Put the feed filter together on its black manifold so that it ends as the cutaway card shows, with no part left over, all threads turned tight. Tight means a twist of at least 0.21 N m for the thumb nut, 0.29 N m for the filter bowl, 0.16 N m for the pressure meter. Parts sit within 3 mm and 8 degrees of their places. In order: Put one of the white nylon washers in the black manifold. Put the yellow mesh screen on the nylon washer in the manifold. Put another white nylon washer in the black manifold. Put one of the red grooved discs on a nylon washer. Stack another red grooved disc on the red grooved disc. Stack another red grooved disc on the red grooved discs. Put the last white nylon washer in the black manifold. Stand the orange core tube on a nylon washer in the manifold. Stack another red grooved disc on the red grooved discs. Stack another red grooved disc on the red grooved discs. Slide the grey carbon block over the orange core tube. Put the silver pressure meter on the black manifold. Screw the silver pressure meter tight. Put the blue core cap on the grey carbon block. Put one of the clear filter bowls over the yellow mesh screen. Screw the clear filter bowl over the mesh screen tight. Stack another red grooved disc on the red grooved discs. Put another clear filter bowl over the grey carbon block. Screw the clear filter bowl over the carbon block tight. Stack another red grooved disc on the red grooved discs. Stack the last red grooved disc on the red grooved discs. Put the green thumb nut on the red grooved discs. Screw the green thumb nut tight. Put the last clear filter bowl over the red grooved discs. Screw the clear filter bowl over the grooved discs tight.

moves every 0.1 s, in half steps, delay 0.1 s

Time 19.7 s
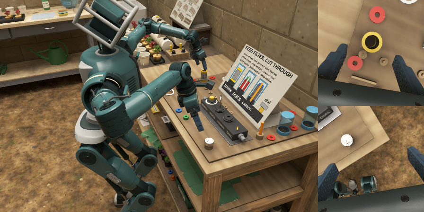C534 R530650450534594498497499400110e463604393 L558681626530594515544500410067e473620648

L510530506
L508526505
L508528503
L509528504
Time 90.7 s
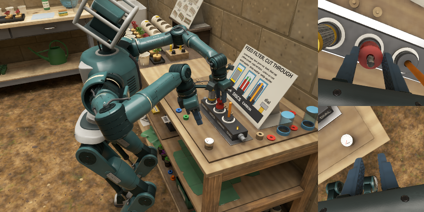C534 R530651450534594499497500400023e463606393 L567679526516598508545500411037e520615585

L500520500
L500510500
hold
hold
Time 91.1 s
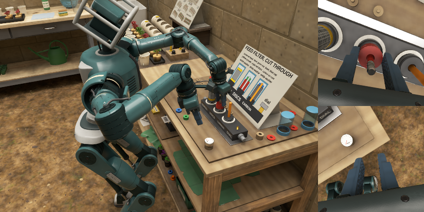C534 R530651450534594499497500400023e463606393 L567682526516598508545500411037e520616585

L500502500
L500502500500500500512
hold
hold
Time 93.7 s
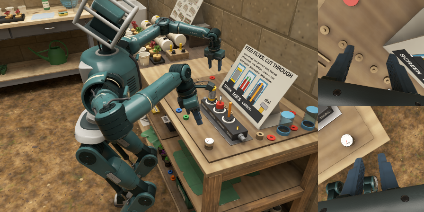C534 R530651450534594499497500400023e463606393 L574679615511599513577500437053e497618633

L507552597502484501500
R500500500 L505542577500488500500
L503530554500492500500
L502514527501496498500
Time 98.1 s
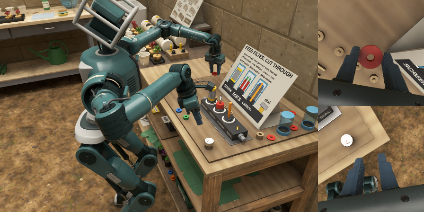C534 R530651450534594499497500400023e463606393 L574679603512598513573500431037e501616628

L490442379500518500500
L490448375500518500500
L489458374499518502500
L489466369499518502500e534472429
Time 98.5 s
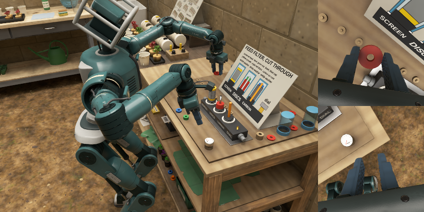C534 R530651450534594499497500400023e463606393 L572667577514598511564500423037e508610617

L489472369500516500500
L489478369500516500500
L489486369500516500500
L490496372500518500500
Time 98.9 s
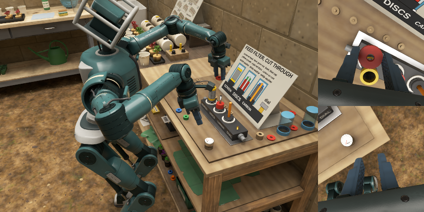C534 R530651450534594499497500400023e463606393 L569661549514599510554501416037e514606599

L490506382498518499500
L491520414498512499500
L496528447
L498522477
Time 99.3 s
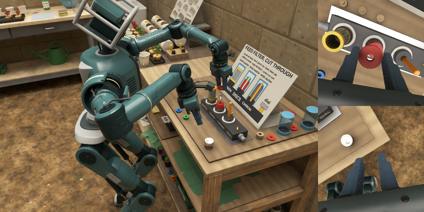C534 R530651450534594499497500400023e463606393 L567664528515598508545501411037e518608586

L500510493
hold
hold
L499506502
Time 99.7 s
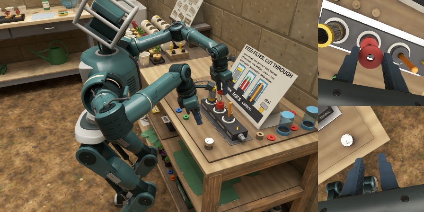C534 R530651450534594499497500400023e463606393 L567666526515598508545500411037e518609585

L501512503
L501518503
L500518500
L500520500
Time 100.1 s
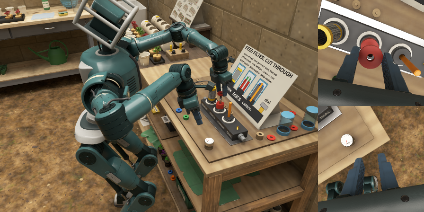C534 R530651450534594499497500400023e463606393 L567669526515598508545500411037e518610585

L500522500
L500530500
L500538500
L500538500
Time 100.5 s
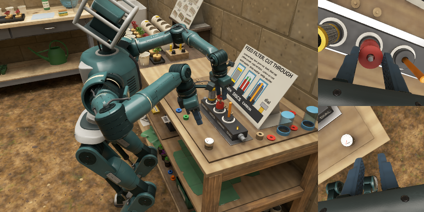C534 R530651450534594499497500400023e463606393 L567675526515598508545500411037e519613585

L499532502
L498524499
L500520500
L500512500
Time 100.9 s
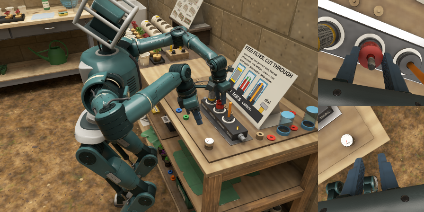C534 R530651450534594499497500400023e463606393 L567681526515598508545500411037e520616585

hold
hold
L500502500500500500513
hold
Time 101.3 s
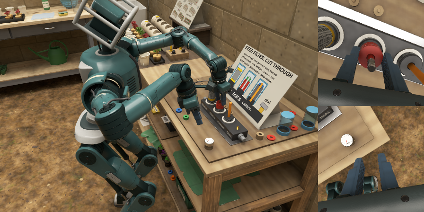C534 R530651450534594499497500400023e463606393 L567681526516598508545500411038e520616585

hold
hold
hold
hold
L500474500500500500505
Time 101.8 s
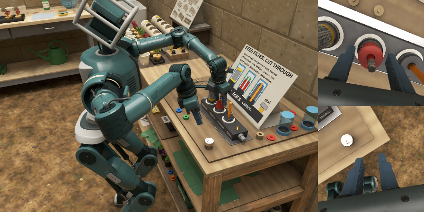C534 R530651450534594499497500400023e463606393 L567681526516598508545500411050e520616585

L500446504
L500418519500502500500
L499412542501504498500e481450537
L500440578502508489500
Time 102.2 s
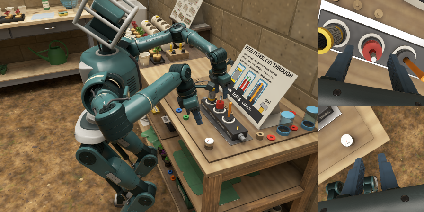C534 R530651450534594499497500400023e463606393 L567667530516598508544500410055e517608589

L499478609505514482500
L498510625504516479500
L500526626503514481500
L505532622505514482500
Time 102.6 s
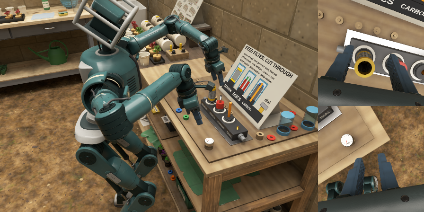C534 R530651450534594499497500400023e463606393 L567666555531595508534497406055e509607613

L511530624505514482500
L518530623505514482500e439526587
L525528623505514482500e436524578
L535526620504516479500
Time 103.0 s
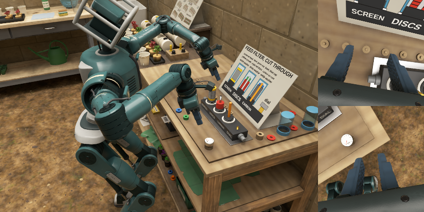C534 R530651450534594499497500400023e463606393 L572673584546588506522496403055e496613632

L540524616504516479500
L547524616506514480500
L553522613505514482500
L557520611505514482500
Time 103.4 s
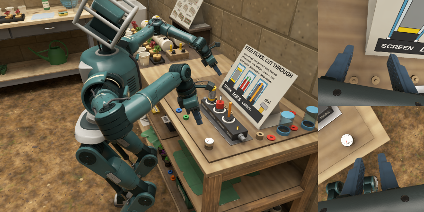C534 R530651450534594499497500400023e463606393 L582678608559581503511496401055e486620642

L559520612503514481500e481518514
L559520612503514481500
L560520610504514479500
L557520608503512481500
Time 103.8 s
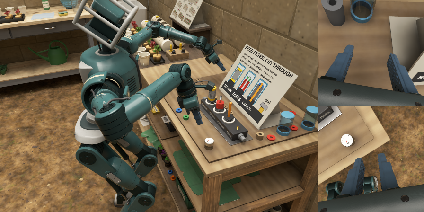C534 R530651450534594499497500400023e463606393 L593682628569573499501498400055e484625644

L551516597504512483500
L542512575503508485500
L533508552502506489500
L519504526502504494500
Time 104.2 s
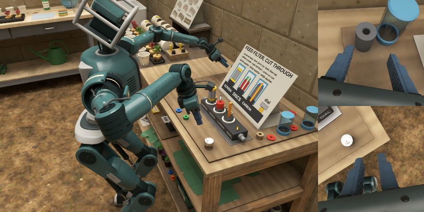C534 R530651450534594499497500400023e463606393 L602684646576565496494500400055e487631642

hold
hold
hold
L516512498497490501493
